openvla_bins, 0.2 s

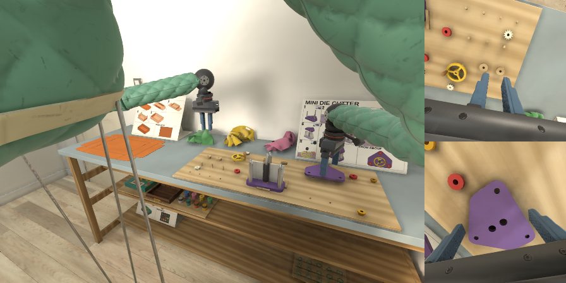R 464 100 801, 5 93 35, -74 27 -61, 110. L -24 -64 920, 5 93 36, -89 -12 44, 23. Base. Camera 458, -5 -93 -36

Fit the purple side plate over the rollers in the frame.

128 135 131 128 128 128 255 128 128 128 128 128 128 53 128 128 128
